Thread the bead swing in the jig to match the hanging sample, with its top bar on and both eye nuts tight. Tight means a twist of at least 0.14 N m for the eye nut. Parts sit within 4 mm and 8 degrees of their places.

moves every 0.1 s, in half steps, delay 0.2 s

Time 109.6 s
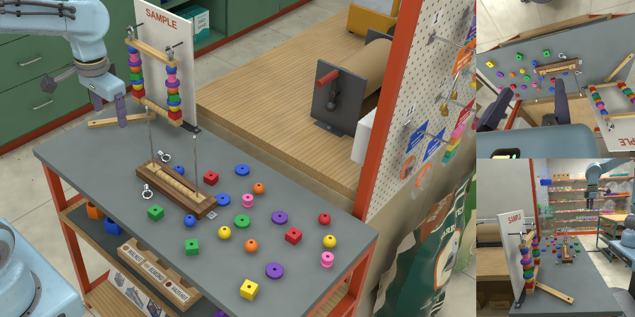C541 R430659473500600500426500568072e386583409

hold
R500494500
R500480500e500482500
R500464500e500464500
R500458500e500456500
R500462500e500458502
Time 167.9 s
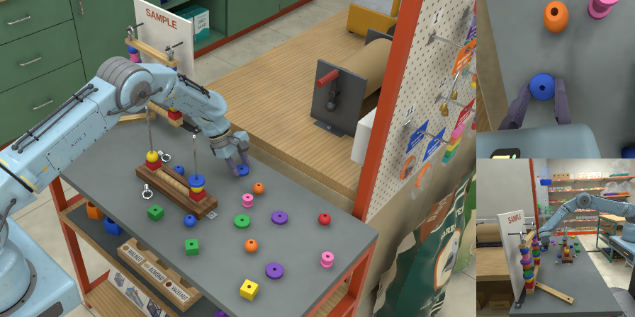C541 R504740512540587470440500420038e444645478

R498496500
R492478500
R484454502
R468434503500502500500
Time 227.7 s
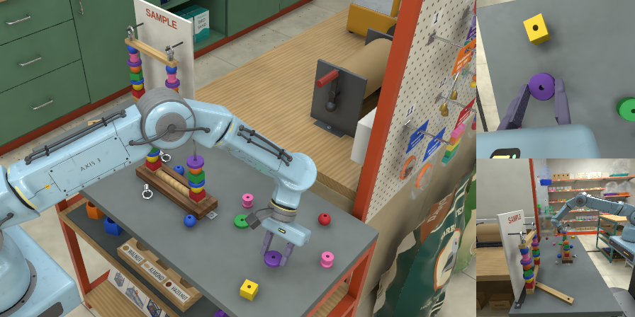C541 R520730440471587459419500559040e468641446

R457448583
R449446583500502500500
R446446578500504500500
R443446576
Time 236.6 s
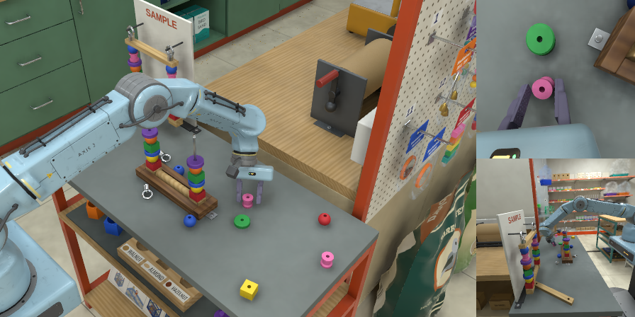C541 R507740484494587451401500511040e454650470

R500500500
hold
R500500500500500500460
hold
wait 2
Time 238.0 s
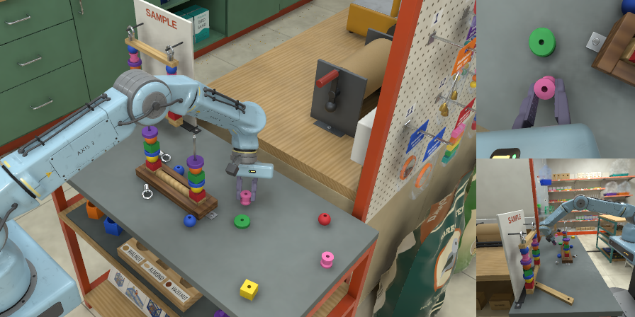C541 R506733484493587451401500513025e453643468

R468398503498532502500
R466396502500532502500
R465396500500532500500
R464398502500532500500
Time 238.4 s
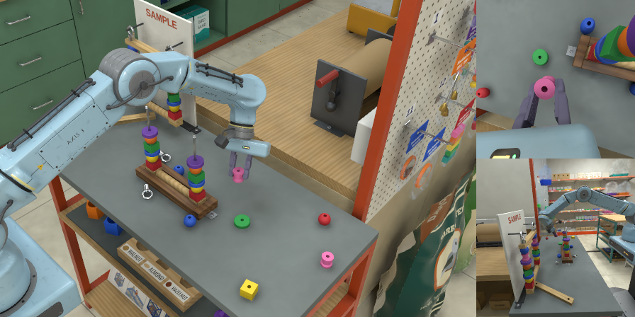C541 R499711485483587453406500535025e448629465

R460402503500530502500
R455408502498528502500e465448489
R453416502498528500500
R456442504500522500500
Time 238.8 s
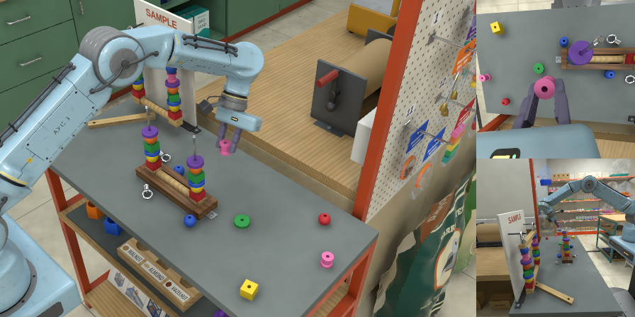C541 R491689485472587459417500556025e441616462

R460466503500516502500
R474486502
R486498501
hold
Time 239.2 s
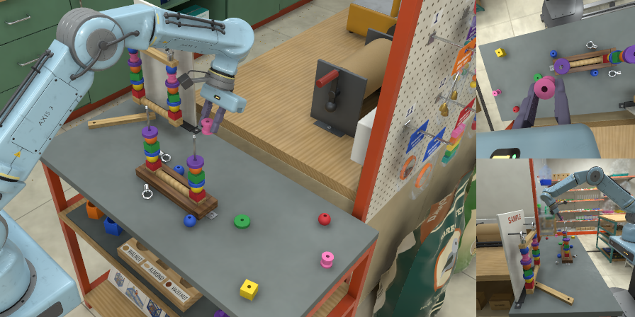C541 R482678486466587463426500567025e435609460

hold
hold
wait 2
R487502499
R475504497
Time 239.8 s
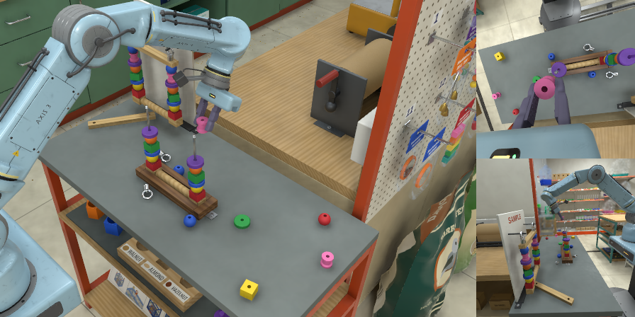C541 R481678486466586463426500567025e435609460

R475506497
R481508498
R490510500
R496510501
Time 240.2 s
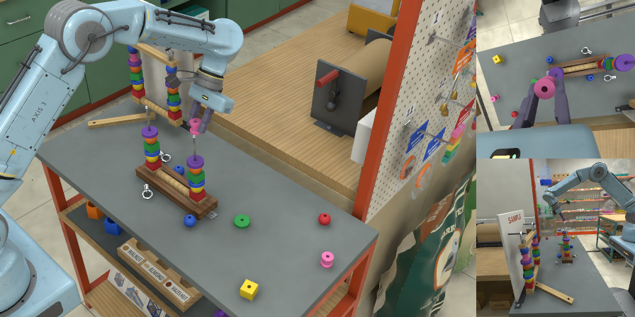C541 R476679485466586463426500567025e432606459

R500514500
R502514500
hold
hold
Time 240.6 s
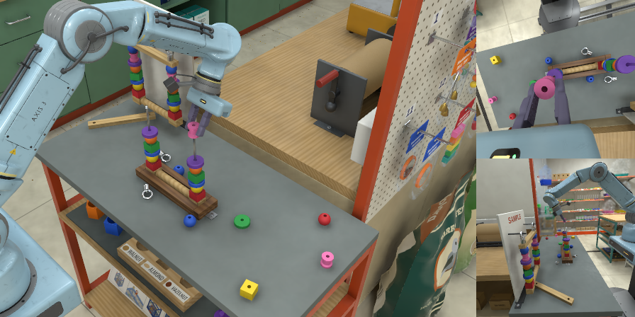C541 R476682485466586463426500567025e432607460

R500500500
hold
R500502500
R500518500
R500536500
R498554500
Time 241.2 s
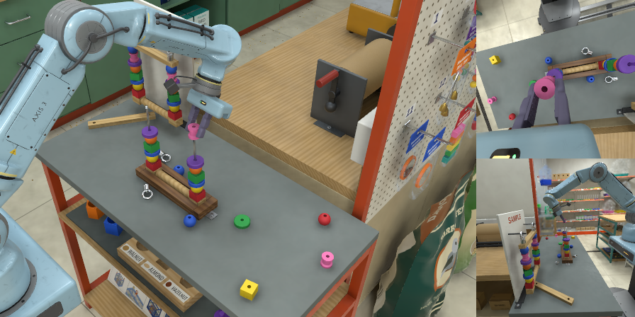C541 R476682485466587463426500567025e432607460

R498562500
R500556500
R500544500
R500528500
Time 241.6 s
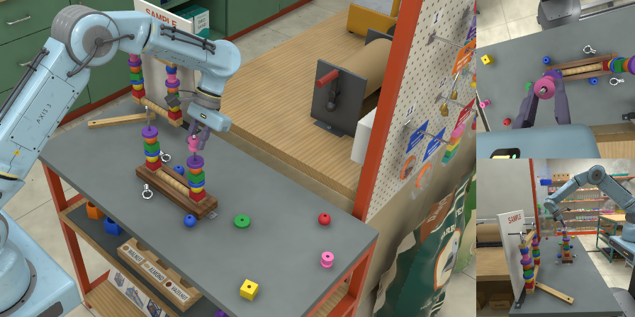C541 R476694485466586463426500567025e435612463

R500516502500500500515
R500508500
hold
hold
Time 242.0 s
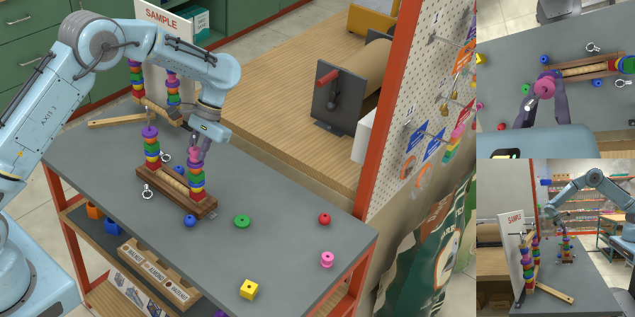C541 R476700485466586463426500567028e436614464

hold
hold
R502476510
R506454517
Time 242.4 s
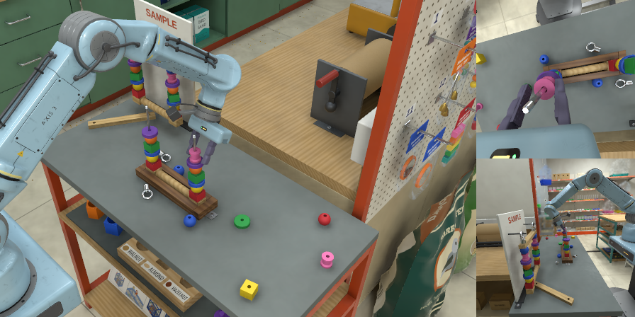C541 R476700485466586463426500567040e436614464

R510450516500496498500
R516462507500490500500
R531484491500484500500
R549508473500478500500
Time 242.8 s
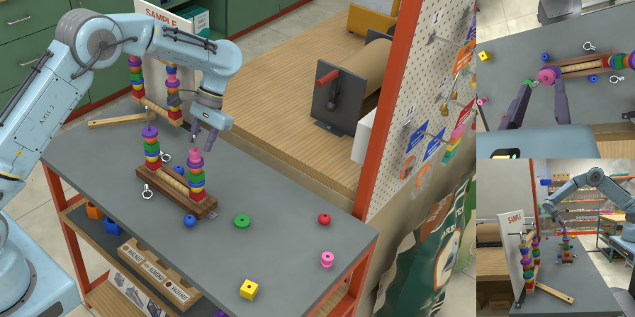C541 R478690488468587462424500565040e435612463

R568528456500472500500
R582536445500466500500
R587540438500464500500
R587542438500462500500
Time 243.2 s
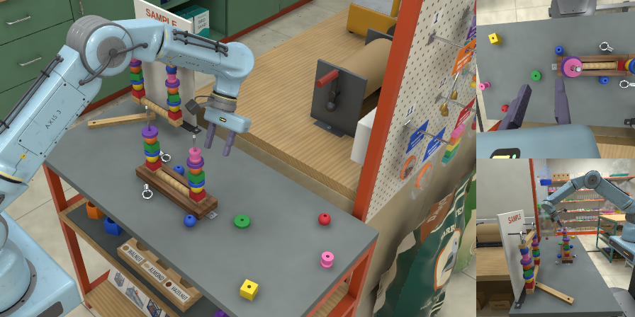C541 R491695480476587456412500548040e442617461

R587542440500462500500
R585542442500462498500
R585544442500462498500
R587546440500462500500
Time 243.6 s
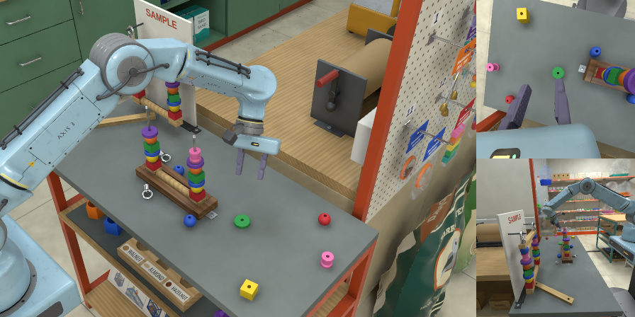C541 R510704467489586451402500522040e451624457

R587546440502462500500
R585546440502462498500
R585546442500462498500
R584548442500462498500
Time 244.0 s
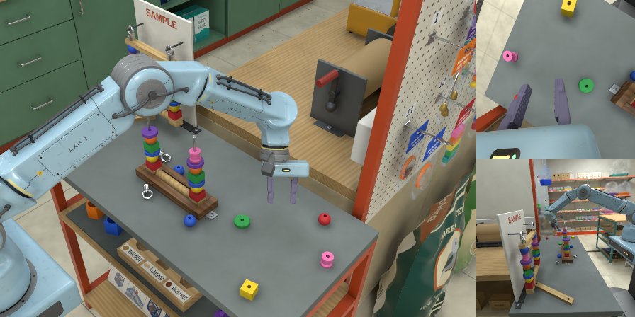C541 R529714454503587450400499493040e461632451

R578548446502464498500
R571544449502466500500
R555540461500474500500
R539534473500482498500
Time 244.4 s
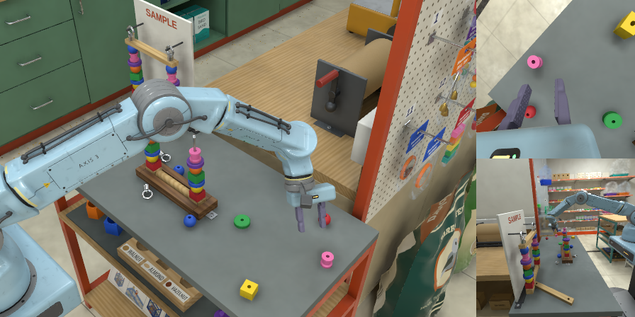C541 R547725441517587453406499465040e469641443

R521522485
R508512492
hold
hold
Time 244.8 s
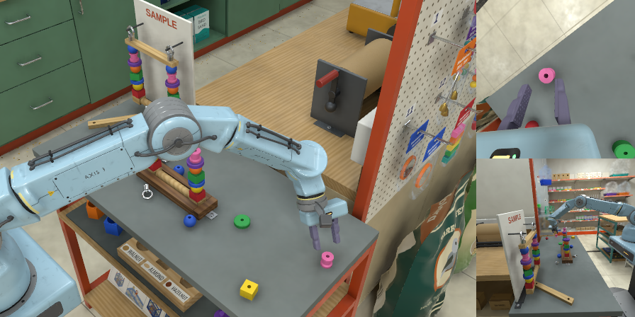C541 R551729438520586454409500460040e472646440

hold
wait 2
R503516495
R504534489
R505544485
